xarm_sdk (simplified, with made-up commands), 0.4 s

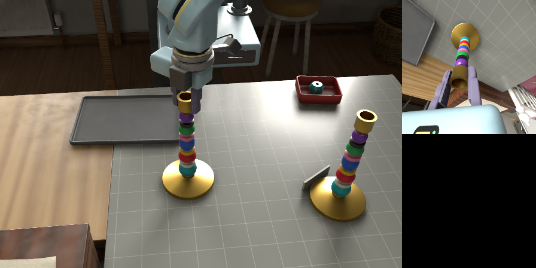R 724 -46 209, 0 0 -100, 66 75 0, 30. Camera 1293 -91 656, -74 8 -67, 10 100 0
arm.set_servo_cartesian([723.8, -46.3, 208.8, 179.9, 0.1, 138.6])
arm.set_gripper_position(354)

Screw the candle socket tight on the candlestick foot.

arm.set_servo_cartesian([729.1, -60.2, 205.6, 180.0, 0.0, 85.9])
arm.set_gripper_position(2)
